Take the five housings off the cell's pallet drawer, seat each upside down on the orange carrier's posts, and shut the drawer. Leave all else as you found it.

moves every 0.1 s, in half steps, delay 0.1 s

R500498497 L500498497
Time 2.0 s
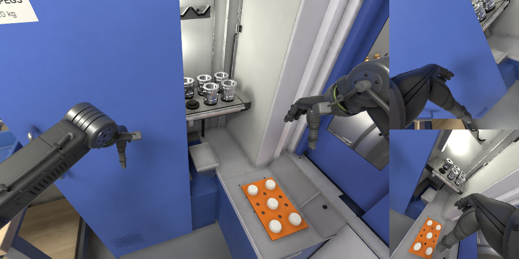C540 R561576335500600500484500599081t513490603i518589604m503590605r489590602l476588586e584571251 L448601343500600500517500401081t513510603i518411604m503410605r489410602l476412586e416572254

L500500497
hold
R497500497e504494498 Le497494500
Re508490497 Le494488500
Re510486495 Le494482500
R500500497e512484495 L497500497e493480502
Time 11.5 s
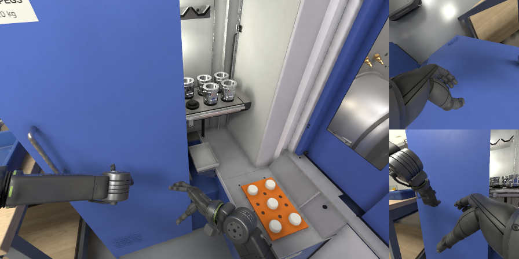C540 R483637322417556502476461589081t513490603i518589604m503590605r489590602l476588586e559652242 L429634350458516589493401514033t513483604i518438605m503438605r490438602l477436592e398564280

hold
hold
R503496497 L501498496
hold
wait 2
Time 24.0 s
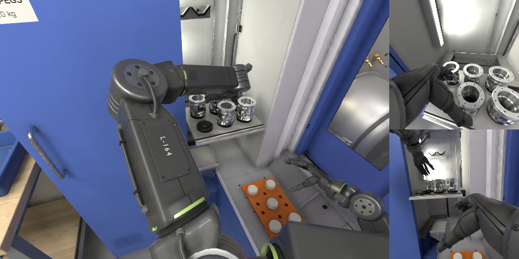C540 R578637348422556529506461592081t513490603i518589604m503590605r489590602l476588586e625652246 L524596406535585540579497439081t513515600i518406601m503406603r490405599l477410584e472543324

hold
L500498497502500501500
L500498497
hold
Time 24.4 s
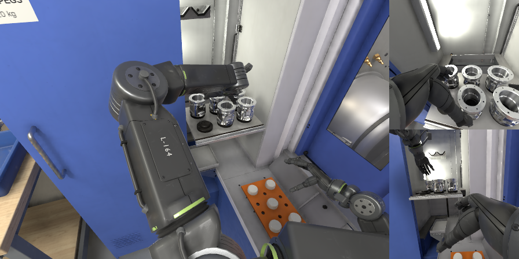C540 R578636348422556529506461592081t513490603i518589604m503590605r489590602l476588586e625652247 L524596407533586538576500435081t513515600i518406601m503406603r490405599l477408583e473544324

L503504500
L507514504
L512532510
L518552518
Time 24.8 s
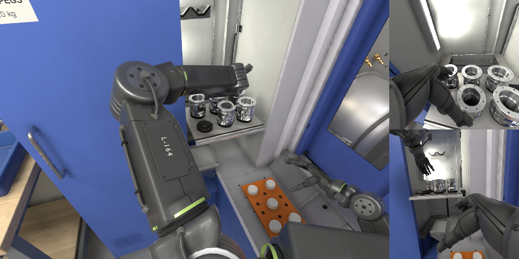C540 R578636348422556529506461592081t513490603i518589604m503590605r489590602l476588586e625652247 L524597407533586538576500435081t513515600i518406601m503406603r490405599l477408583e473545325

L523562522
L523562522e527546531
L520550517e519548527
L514536512e517534520
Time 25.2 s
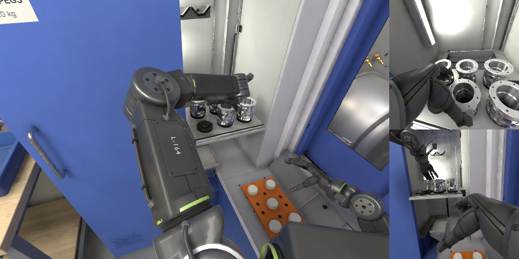C540 R578637348422556529506461592081t513490603i518589604m503590605r489590602l476588586e625652247 L528607411533587538576500435081t513515600i518406601m503406603r490405599l477408583e478550329

L508520506e511522512
L504508501e508510506
hold
hold
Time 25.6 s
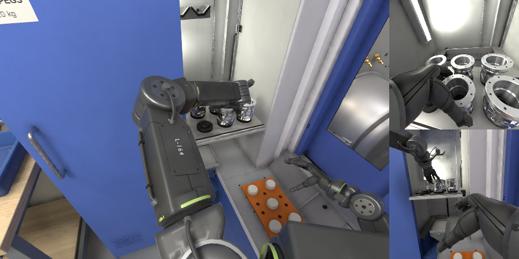C540 R578636348422556529506461592081t513490603i518589604m503590605r489590602l476588586e625652246 L530612413533587538576500435081t513515600i518406601m503406603r490405599l477408583e479555331

L500500497
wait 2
Lt500499501i500503502m500502502r500502501l500505504
Lt500497503i500505503m500505503r500505503l500507504
Li500507503m500505502
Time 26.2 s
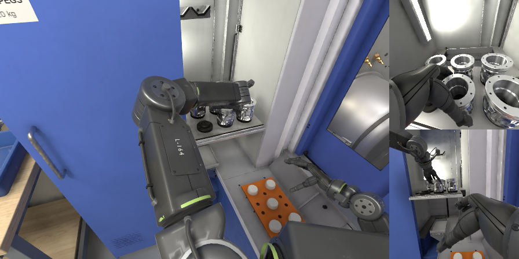C540 R578636348422556529506461592081t513490603i518589604m503590605r489590602l476588586e625652246 L530612413533586538576500435081t513515601i518407602m503407604r490406600l477411585e479555331

Lt500495502i500507502m500506501r500505502l500502501
Lt500494502m500505500r500505500l500499500
Li500497499m500505500r500505500
Li500496499m500505500r500504500
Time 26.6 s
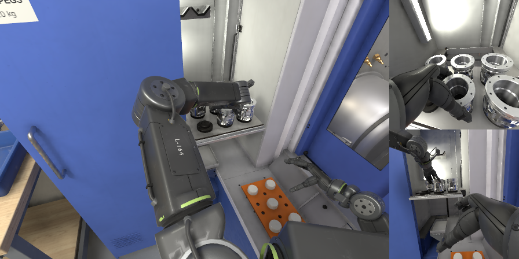C540 R578636348422556529506461592081t513490603i518589604m503590605r489590602l476588586e625652246 L530612413533586538576500435081t513509604i518414605m503414605r490413602l477414587e479555331

Lt500503499m500505500r500505500l500502501
Lt500503499i500499500m500505500r500505500l500503502
Lm500505500r500505500
Lm500505500r500505500l500501500
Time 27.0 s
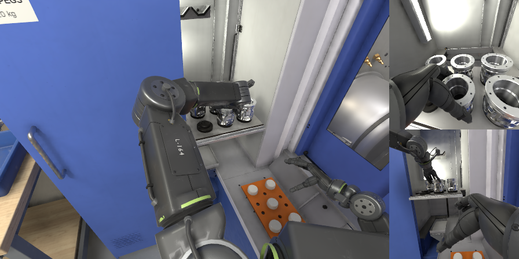C540 R578636348422556529506461592081t513490603i518589604m503590605r489590602l476588586e625652246 L530612413533586538576500435081t513511603i518410604m503420605r490419602l477416588e479555331

Lm500505500r500505500l500504502
Lt500491503i500506502m500502500r499500500
Lt500470504i499516504m500507500r500498500
Lt502452500i499525504m500512499
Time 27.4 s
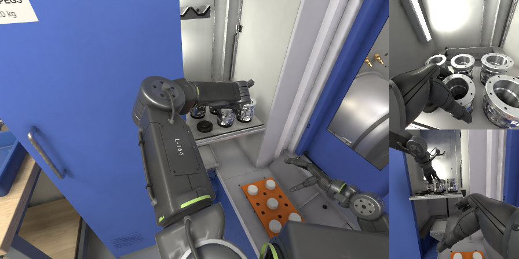C540 R578636348422556529506461592081t513490603i518589604m503590605r489590602l476588586e625652246 L530612413533586538576500435080t513510604i518412605m503422605r489423602l477420590e479555331

Lt502449496i499527503m501516498
R500498500 Lt502450494i500530502m501521496r500501500l500501501
R499486504502500507500 Lt502452494r500504500l500504502
R499468507504500514500 L499496502
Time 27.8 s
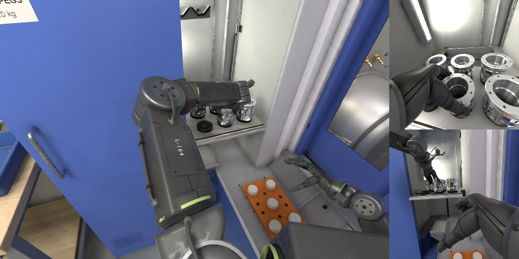C540 R578636348422556529506461592081t513490603i518589604m503590605r489590602l476588586e625652247 L530612413533586538576500435069t513502605i517416606m502424606r490422602l477421590e479555331

R497438516511502528500e503498521 L500490500
R493410523515502541500e505498531 L501482498
R491390529518504552500e506496542 L502470491
R491382529519504555500e502494547 L507462477
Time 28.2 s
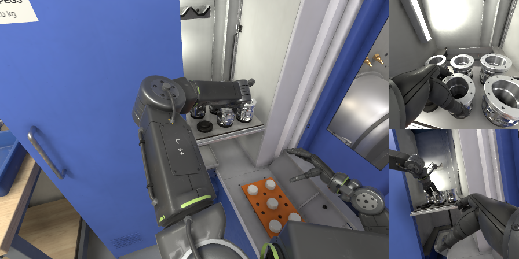C540 R577624351414539533515457589081t513490603i518589604m503590605r489590602l476588586e625651250 L530611413533587538576499435068t512502605i518417606m502425605r490425602l477425592e480554331

R492394525517502548500e508492546 L516460453498500496500
R493416518514502539500e503492539 L529466432495500488500
R497448510510502525500 L532474425486498473500
R497474503 L532484425480496459500t506452495m502518497
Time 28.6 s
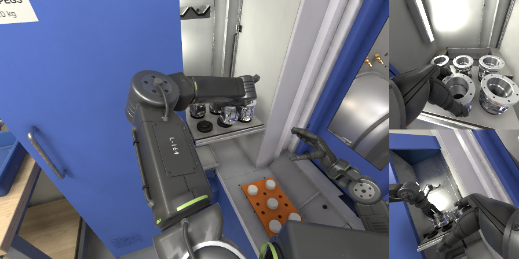C540 R576606356408511536528455585081t513490603i518589604m503590605r489590602l476588586e626650257 L533605405537586536576495435068t510501605i519417606m502425605r490425602l477425592e477551329

R498490499 L529492432472494447500
L525496437468494439500
R500498497 L525498440466494435500
L525500440466494435500t506453495i497527502m501519497
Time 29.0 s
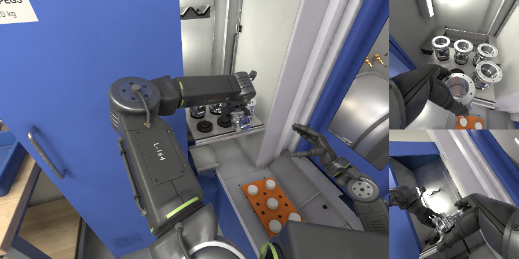C540 R575604357407507537530454584081t513490603i518589604m503590605r489590602l476588586e625650259 L539604393562575525571461442068t511501605i519417606m503424605r490425602l477425592e469552326

L527500441466496435500e449538477
L527500441466496435500e448540474
L528500440468494433500t507454495i498529502e451544474
L528502440468494433500e454550474
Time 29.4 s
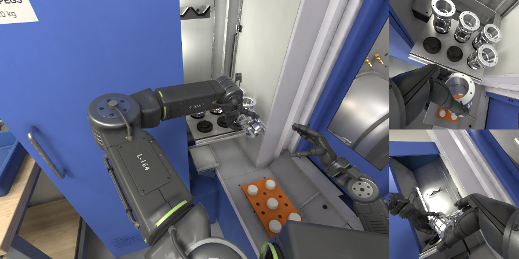C540 R575604357407507537530454584081t513490603i518589604m503590605r489590602l476588586e625650259 L545604383586549514550426456068t512501606i518415605m502424606r490425602l477425592e460559322

L528504440468494433500e460548473
L529504438466494435500
L528504440466494435500
L528502442468494439500t503454495
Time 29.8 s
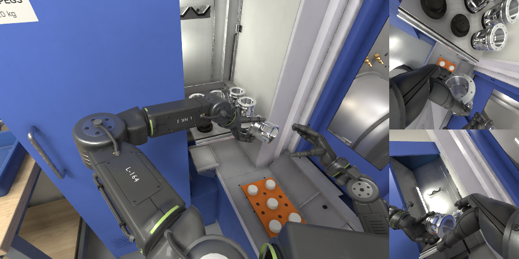C540 R575604357407507537530454584081t513490603i518589604m503590605r489590602l476588586e625651259 L550604372598515512517405474068t514501606i518415605m502424606r490425602l477425592e452567317

L522502456476496451500
L514500468483496464500
L508500481
hold
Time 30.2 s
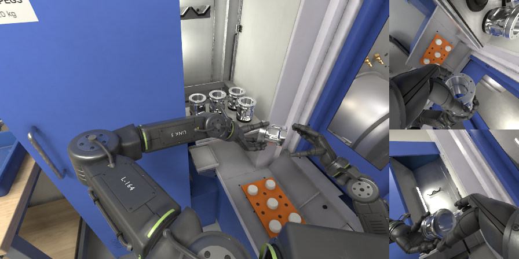C540 R575604357407507537530454584081t513490603i518589604m503590605r489590602l476588586e625651259 L554604365598489514491401488068t513501606i518415605m502424606r490425602l477425592e448575314

hold
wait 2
Lt502455495i498530502m503519497
R498498499e506494502 L503496497500500497500
R493500502500500503500e506492505
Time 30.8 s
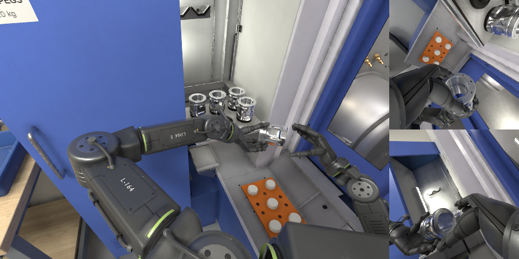C540 R575604357407507537530454584081t513490603i518589604m503590605r489590602l476588586e625651259 L554604365598488515489401489068t513501606i518415605m502424606r490425602l477425592e447576313

R481500507e504492511
R468502512502500504500e496496520
R457502516e491496526
R453502518e487496528
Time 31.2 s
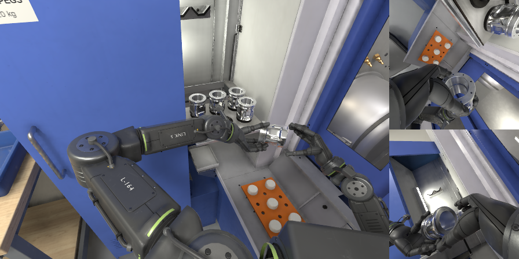C540 R572604358407506537531455584081t513490603i518589604m503590605r489590602l476588586e625650261 L554604365598487515488401489068t512501606i518415605m503424606r490425602l477425592e447576313

R459502515502500501500e486496525
R471500509e490498521
R483498504e494498513
Re498498509
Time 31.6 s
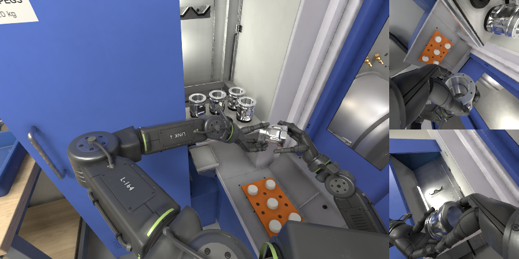C540 R565605361407505537531454583081t513490603i518590604m503590605r489590602l476588586e623649265 L554604365598487515488401489068t512501606i518415605m503424606r490425602l477425592e447576313

hold
R500500497i500498501 L503496497500500500500
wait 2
Rm500494500r500494500l500496502
Rm500489500r500489500l500492504
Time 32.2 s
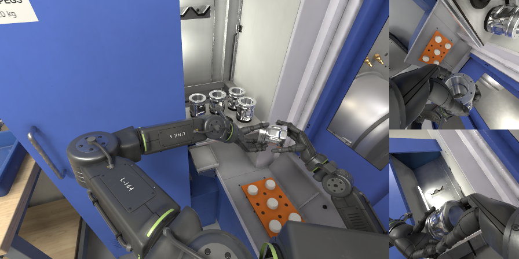C540 R564605362407505537531454583081t513489603i518590604m503590605r489590602l476588586e623649266 L554604365598487515488401489068t512500606i518415605m503424606r490425602l477425592e447576313

Ri500499500m500488500r500488500l500492504
Rm500488500r500488500l500494503
Rm500488500r500488500l501493502
Rt500519504i499491503m500498500r500502500l501500500
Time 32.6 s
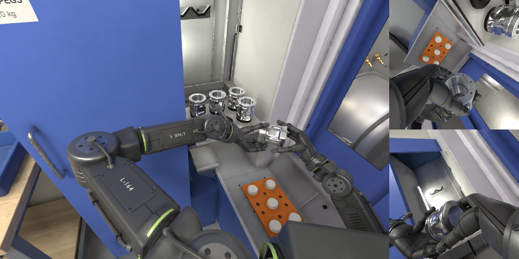C540 R564605362407505537531454583081t513489603i518590604m503577605r490577602l476580590e623649265 L554604365598487515489401489068t512500606i518415605m503424606r490425602l477425592e447576313

Rt501540503i499482504m500495499 Lt505456495
Rt503555497i499473504m500489499
Rt503549496i499473503m500486498
Rt503544495i499471503m500484497
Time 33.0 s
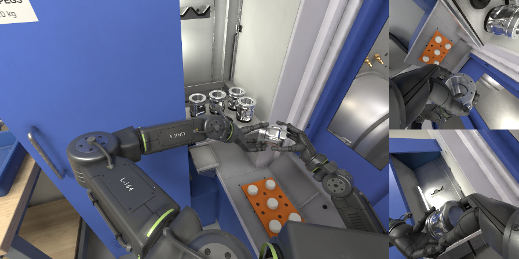C540 R564605362407505537531454583070t512500606i518587605m503577605r489578602l477580590e623649265 L554604365598487515489401489068t513500606i518415605m503424606r490425602l477425592e447576313

Rt502541495m500483497
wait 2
L505498497t501478501i498515503m501510500
Lt501500500i500501500m500501500l500499500
Lt500501500i500500501m500499500r500499500
Lt500501500i500501500m500499500r500498500l500498499
Lt500501500i500500501m500499500r500497500l500498499
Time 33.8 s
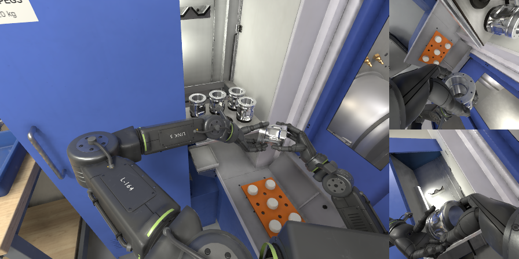C540 R564605362407505537531454583065t512503606i518584606m503577605r489578602l477580590e623649265 L554604365598487515488401489073t513503605i518412604m503422606r490425602l477425592e447576313

Lt500501500i499500500m500498500r500496500l500497499
Lt500509496i500495497m500487499r500487500l500491496
Lt499514494i499494496m500483497r500483497l500488494
Lt499512494i500493495m500488497
